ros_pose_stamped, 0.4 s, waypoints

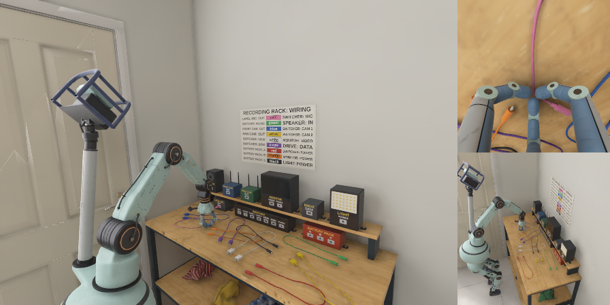R 486 116 5, 0 0 -100, 95 32 0, 9, tips 0 -14 135, 10 5 134, -10 6 134. Base. Camera -336 -857 628, 72 67 -15, 68 -73 -5
pose: {position: {x: 0.4864, y: 0.1157, z: 0.0046}, orientation: {x: 0.581, y: 0.814, z: -0.001, w: 0.001}}
gripper: {position: 0.0087}
thumb: {thumb_x: 0.0000, thumb_y: -0.0136, thumb_z: 0.1349}
index: {index_x: 0.0105, index_y: 0.0055, index_z: 0.1342}
middle: {middle_x: -0.0102, middle_y: 0.0055, middle_z: 0.1341}
base: {forward: 0.0000, left: 0.0000, turn_left: 0.000}

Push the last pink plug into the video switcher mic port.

pose: {position: {x: 0.4865, y: 0.1157, z: 0.0046}, orientation: {x: 0.581, y: 0.814, z: -0.001, w: 0.001}}
gripper: {position: 0.0685}
thumb: {thumb_x: 0.0000, thumb_y: -0.0429, thumb_z: 0.1402}
index: {index_x: 0.0372, index_y: 0.0219, index_z: 0.1413}
middle: {middle_x: -0.0375, middle_y: 0.0221, middle_z: 0.1414}
base: {forward: 0.0001, left: 0.0000, turn_left: 0.000}
